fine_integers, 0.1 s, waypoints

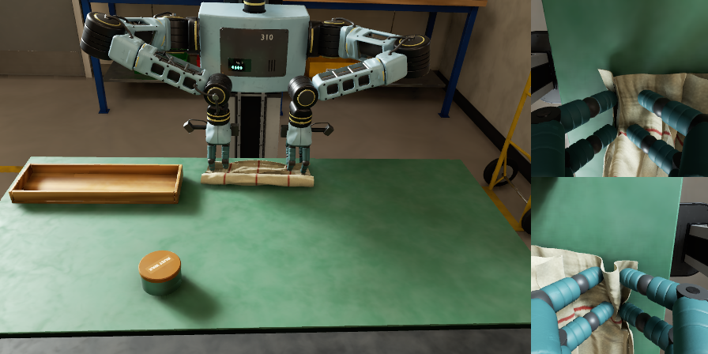R 348 -95 15, -3 0 -100, -100 1 3, 12, tips 18 -21 128, 19 7 124, -19 7 124, -19 -13 126. L 354 119 15, -2 0 -100, 100 0 -2, 18, tips 18 24 128, 19 -10 125, -19 -10 125, -19 15 127. Base. Camera 1448 -42 706, -83 6 -56, 4 100 4
34838,-9514,1460,21968,-22110,-330,1239,1850,-2134,12809,1857,724,12374,-1857,742,12382,-1857,-1345,12597,35437,11885,1484,-22111,-22067,272,1805,1826,2411,12843,1857,-1014,12521,-1857,-998,12542,-1857,1486,12656,0,0,0

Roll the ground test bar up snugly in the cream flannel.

34500,-9513,1414,21944,-22132,-341,1583,1850,-3034,13109,1857,3024,13074,-1857,3042,13082,-1857,-3045,13097,34962,11826,1434,-22092,-22047,371,0,1826,811,12443,1857,586,11921,-1857,702,11943,-1857,-414,11956,26,-29,0
